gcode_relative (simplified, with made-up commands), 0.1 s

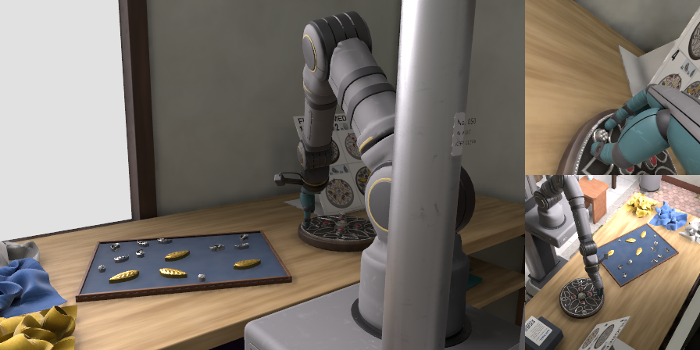R 528 -223 36, 2 -2 -100, 76 -65 3, 12, tips 14 22 104, 13 56 106, 5 37 61. Base. Camera -282 471 373, 80 -56 -21, -57 -82 0

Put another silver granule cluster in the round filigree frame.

G91 G1 X-0.9 Y0.2 Z3.9 A0.0 B0.0 C0.0 S15.9
